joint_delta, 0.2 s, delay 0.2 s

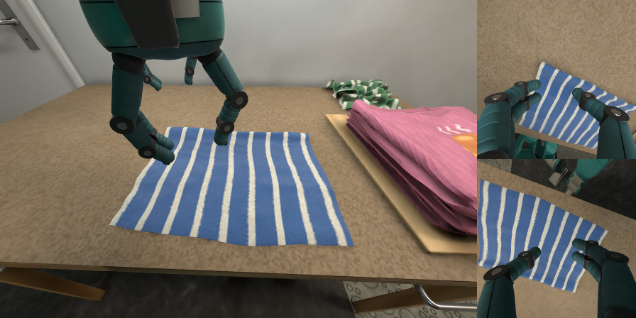R joints 112 10 -90 92 101 -71 -33, 298 152 938, 2 0 -100, -71 71 -1, 48, tips 0 -33 146, 12 32 146, -12 32 147. L joints 98 78 -102 102 -79 68 -6, 453 327 942, 2 0 -100, 70 -72 1, 48, tips 0 33 146, 12 -32 146, -12 -32 147. Torso joints 488. Base. Head 26 43. Camera 183 36 1051, 66 32 -68, 44 -90 0

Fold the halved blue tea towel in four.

R504361499389492510653501t500499500i500500500m500500500 L461516495516471468375501t500501500i500500500m500500500 B500500500
